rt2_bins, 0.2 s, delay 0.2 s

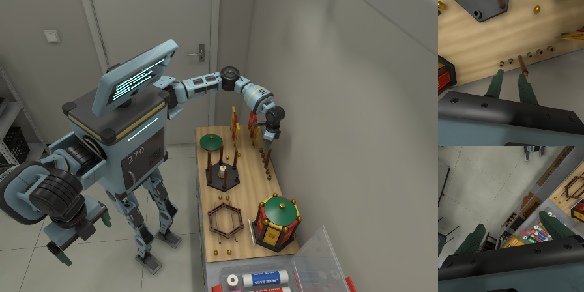R 378 -453 593, 0 0 -100, 0 100 0, 110. L 486 471 227, 0 0 -100, -15 99 0, 31. Base. Camera 801 -552 1273, -36 60 -72, 83 55 4

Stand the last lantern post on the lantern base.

0 128 128 128 128 128 128 0 129 135 121 128 128 128 184 128 128 128
